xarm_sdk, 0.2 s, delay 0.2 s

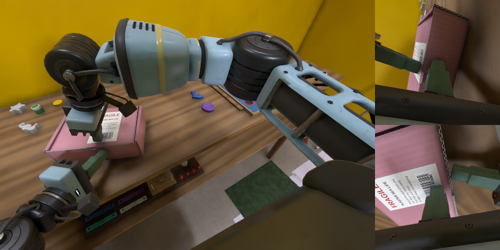R 541 84 82, 10 24 -97, -95 31 -2, 0. L 499 88 50, 78 -56 -28, -28 9 -96, 0. Base. Head -24 48. Camera 217 -32 403, 61 -27 -74, -41 -91 0
right.set_servo_cartesian([540.6, 84.3, 81.7, -179.1, 15.0, -108.1])
right.set_gripper_position(0)
left.set_servo_cartesian([499.3, 87.6, 50.4, -106.4, -4.8, -124.4])
left.set_gripper_position(0)
base.move(0.0, 0.0, 0.0)
head.move(-23.9, 48.0)

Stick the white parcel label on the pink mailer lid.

right.set_servo_cartesian([535.2, 61.9, 126.8, -179.9, 11.4, -108.2])
left.set_servo_cartesian([487.6, 91.3, 86.2, -106.5, -4.8, -124.5])
left.set_gripper_position(1)
base.move(0.0, 0.1, 0.0)
